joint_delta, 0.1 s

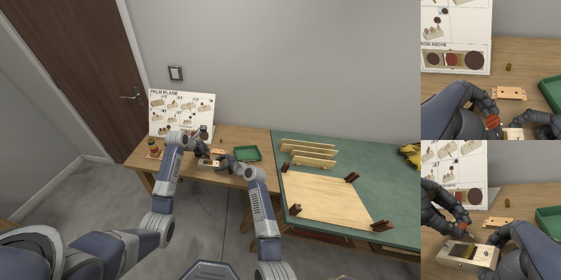R joints -31 19 24 81 28 -51 17, 565 21 22, 6 72 -69, 100 -8 1, 32, tips 16 25 124, 24 72 125, 6 72 125, -10 43 56, -22 41 51. L joints -8 33 4 82 14 -81 35, 594 74 74, -5 -57 -82, -94 -25 23, 18, tips 15 -29 124, 24 -60 125, 7 -63 125, -10 -42 56, -22 -42 51. Torso joints 620. Base. Head 6 43. Camera 116 9 626, 73 8 -68, 11 -99 0

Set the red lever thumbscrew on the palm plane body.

R501500500497500501499485t503532488i498483495m499484494r500500500l501500501 L510456539546546486542486t501488497i499506498m500506498r500498499l500500500 B500500500 E500500
